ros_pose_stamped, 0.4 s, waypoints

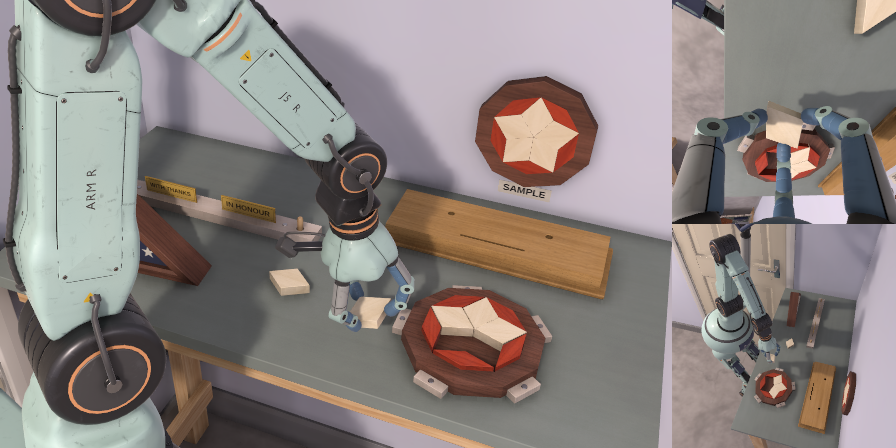R 303 -95 949, 16 -4 -99, 98 7 16, 44, tips 0 -29 146, 27 16 146, -26 15 146. Base. Camera -283 -524 1621, 62 51 -59, 64 -77 1
pose: {position: {x: 0.3032, y: -0.0951, z: 0.9494}, orientation: {x: 0.680, y: 0.729, z: 0.040, w: 0.075}}
gripper: {position: 0.0441}
thumb: {thumb_x: 0.0000, thumb_y: -0.0293, thumb_z: 0.1463}
index: {index_x: 0.0267, index_y: 0.0155, index_z: 0.1464}
middle: {middle_x: -0.0260, middle_y: 0.0147, middle_z: 0.1462}
base: {forward: 0.0000, left: 0.0000, turn_left: 0.000}

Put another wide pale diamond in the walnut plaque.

pose: {position: {x: 0.3352, y: -0.1486, z: 0.9574}, orientation: {x: 0.645, y: 0.750, z: 0.048, w: 0.141}}
gripper: {position: 0.0291}
thumb: {thumb_x: 0.0000, thumb_y: -0.0242, thumb_z: 0.1448}
index: {index_x: 0.0199, index_y: 0.0114, index_z: 0.1437}
middle: {middle_x: -0.0199, middle_y: 0.0110, middle_z: 0.1438}
base: {forward: 0.0000, left: -0.0001, turn_left: 0.000}
